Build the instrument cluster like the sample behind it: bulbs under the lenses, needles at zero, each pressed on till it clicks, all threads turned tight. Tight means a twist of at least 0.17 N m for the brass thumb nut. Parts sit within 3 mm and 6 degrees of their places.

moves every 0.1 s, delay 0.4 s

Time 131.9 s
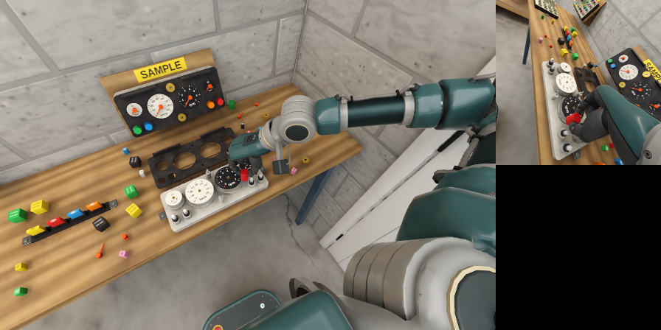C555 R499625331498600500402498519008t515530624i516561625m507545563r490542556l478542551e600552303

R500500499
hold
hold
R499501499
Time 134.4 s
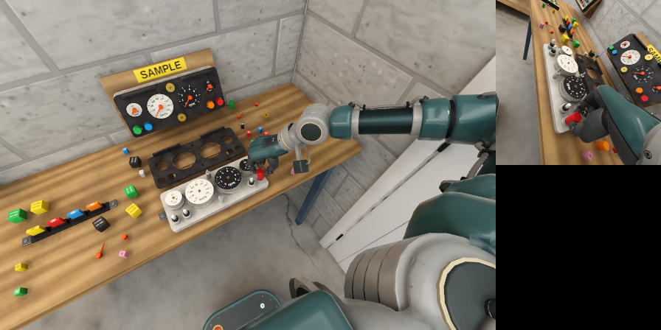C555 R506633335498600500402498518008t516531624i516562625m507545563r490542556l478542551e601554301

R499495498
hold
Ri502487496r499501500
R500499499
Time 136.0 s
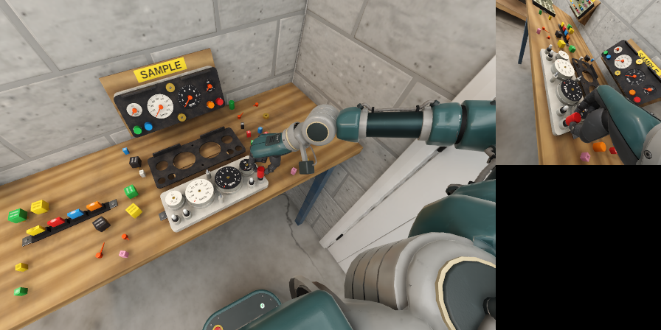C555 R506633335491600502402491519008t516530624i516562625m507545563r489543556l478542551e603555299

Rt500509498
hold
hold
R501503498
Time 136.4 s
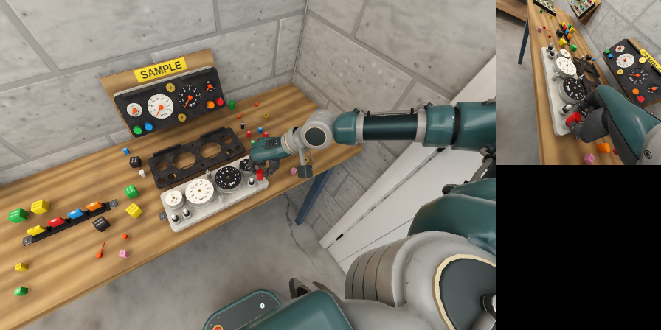C555 R506635336490600502402490519007t516531624i516562625m507545563r489543556l478542551e602556300

R501501499
R501499499
R501498499
R500497498
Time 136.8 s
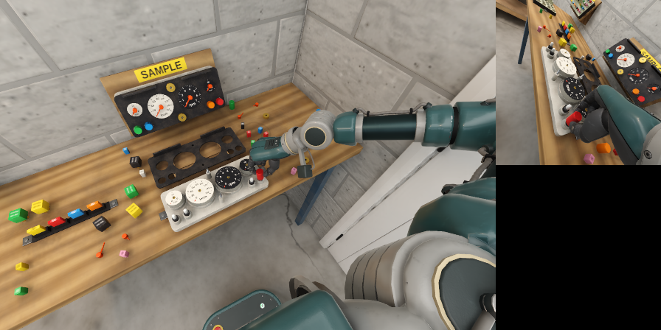C555 R506635336490600502402490519007t516531624i516562625m507545563r489543556l478542551e602556300

hold
hold
R499498498
Rt501512497
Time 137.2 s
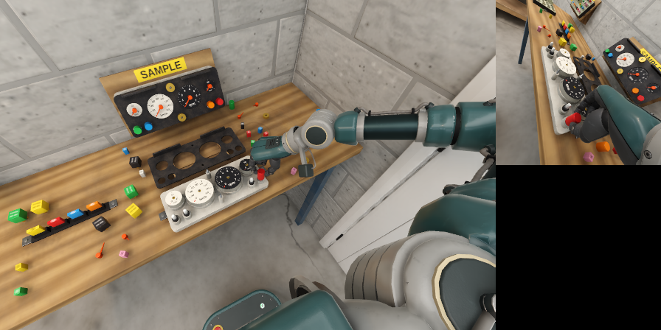C555 R506634335491600502402491519008t515529624i516561625m507545563r489543556l478542551e603556299

hold
hold
hold
R498500498
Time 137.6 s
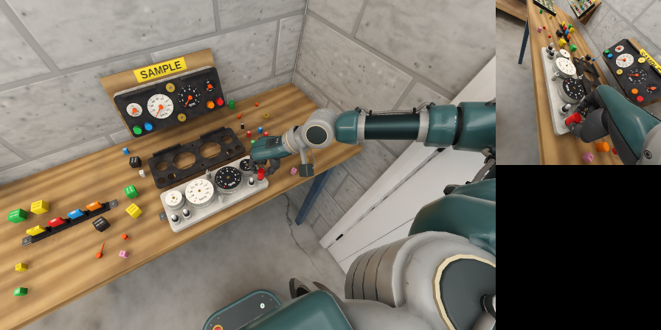C555 R506634335491600502402491519008t515529624i516561625m507545563r489543556l478542551e603556299

R498501498
R499502498
hold
R499501498
R499501498
hold
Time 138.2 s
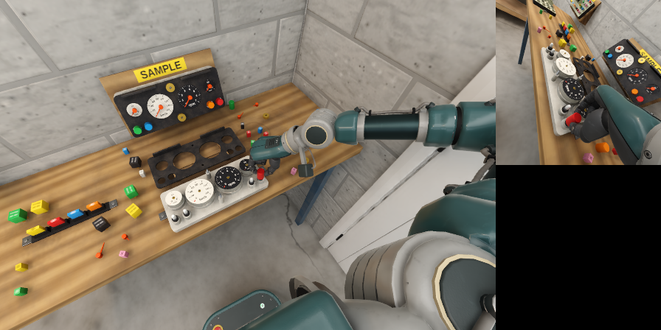C555 R506634335491600502402490519008t515529624i516561625m507545563r489543556l478542551e603556299

Rt503512497
hold
hold
R499500499
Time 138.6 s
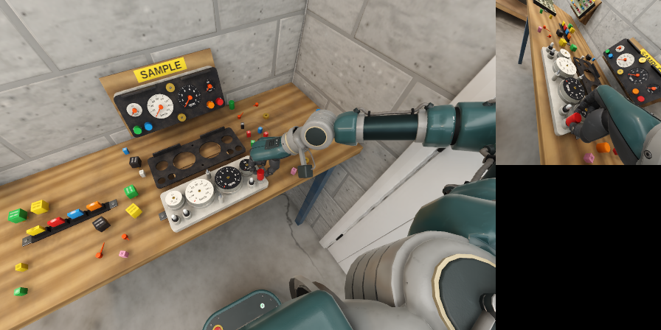C555 R506635335491600502402491519008t515529624i516561625m507545563r489543556l478542551e602556300

R499501499
R499502498
R499502498
R499501498
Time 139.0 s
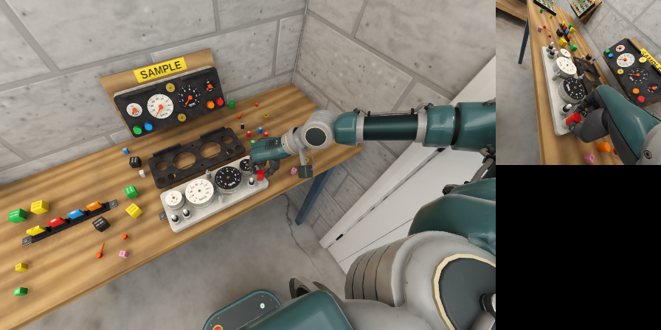C555 R506635335491600502402491519008t516529624i516561625m507545563r489543556l478542551e602556300

hold
hold
hold
Rt501509498i501492498
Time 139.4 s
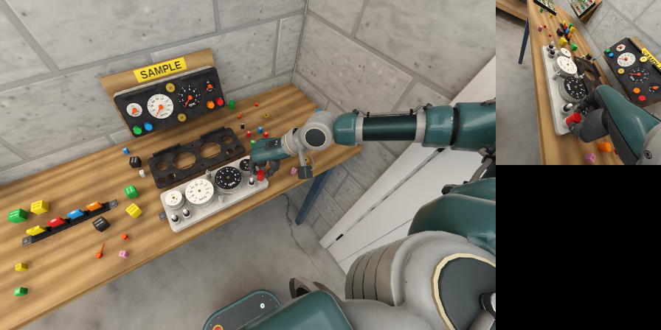C555 R506636335491600502402491519008t516529624i516561625m507545563r489543556l478542551e602556300

Rt500503499i500497499
Rt500499500i500501500
Rt500499500i500501500
Rt500498500i500502500
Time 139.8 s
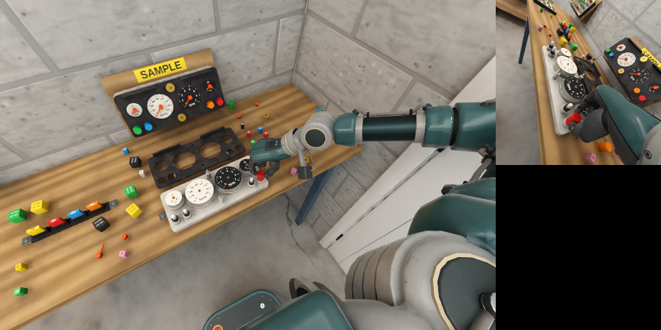C555 R506636335491600502402491519008t516529624i516561625m507545563r489543556l478542551e602556300

Rt500498500i500502500
Rt500495500i500507500m500500502r500499501l500499501
Rm500499505r500500503
Rt500498500i500505500m500498507r500499504l500499504
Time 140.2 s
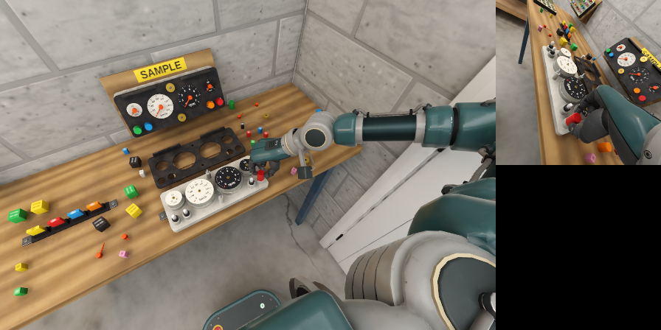C555 R506636335491600502402491519011t516527624i516563625m507545563r489543556l478542551e602556300

Rm499499507l501497505
Rm499500505r501497504l501499506
Ri499501500m500501503r500498504
Rl500501503
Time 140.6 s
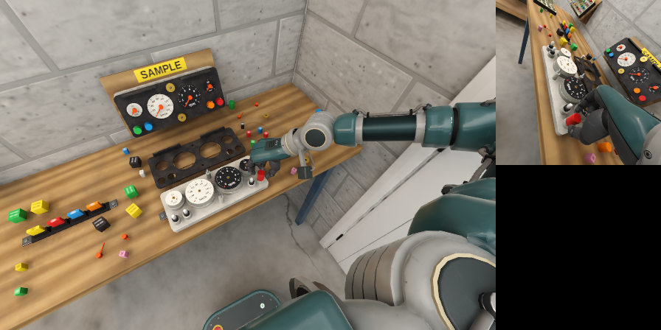C555 R506636335491600502402491519018t515523624i516569625m507544567r490542558l478541552e602556300

Rm500500501r500500502
Rr500500502l501500501
R499498499
R500493498m500500501
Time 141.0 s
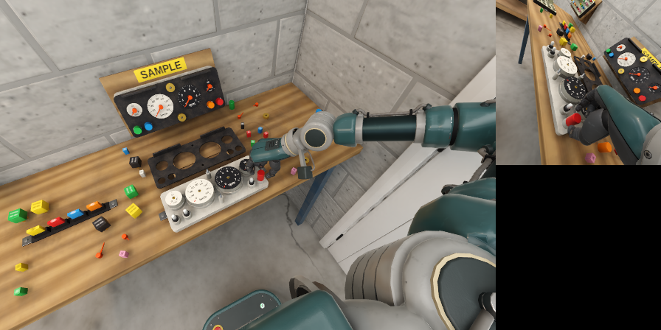C555 R506636335491600502402491519019t515523624i515571625m507544573r490540564l478540558e602556300

R501488498500500499500
R506487497500500496500
R511489496500500494500
R513494496500500495500
R511499496500500496500
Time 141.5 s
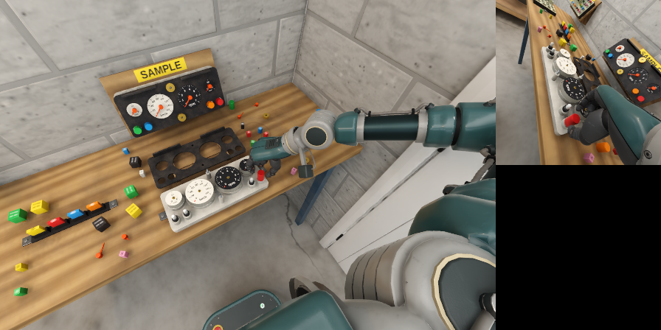C555 R507633335491600502402491519019t515523624i515571625m506543574r490540566l479540560e603556299

R506501498500500497500
R501503499
R500505499
R501507499
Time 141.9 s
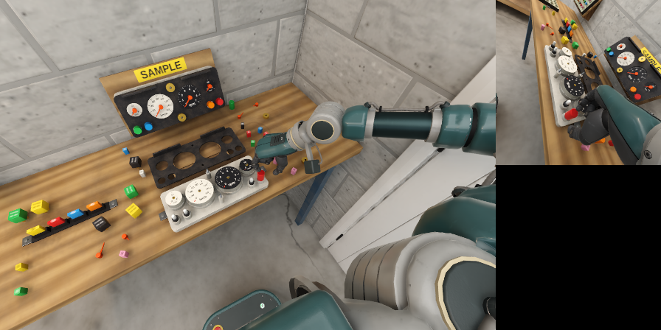C555 R512631334498600502402498519019t515523624i515571625m506543574r490540566l479540560e606556295

R503510499
R504513500499500499500
R505515500
R506517501i500500501
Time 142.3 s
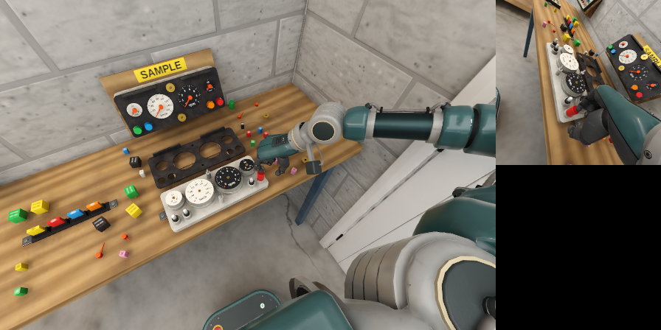C555 R512632335499600502402498519019t515523624i515571625m506543574r490540566l479540560e606556296

hold
hold
hold
R504514500t499499500i499501501
